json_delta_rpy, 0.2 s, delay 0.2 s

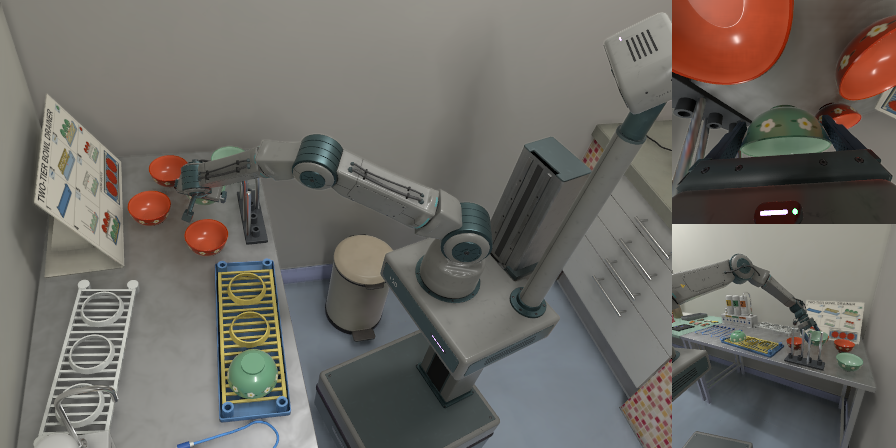R 504 -562 892, -22 -55 -81, 83 -53 14, 108. Base. Camera 839 585 2047, -40 -56 -72, -87 47 11

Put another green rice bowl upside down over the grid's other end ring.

{"arm": {"position": {"x": 19.4, "y": 35.6, "z": 19.6}, "rotation": {"roll": -0.4, "pitch": -13.1, "yaw": 0.4}, "grip": 0.90}}
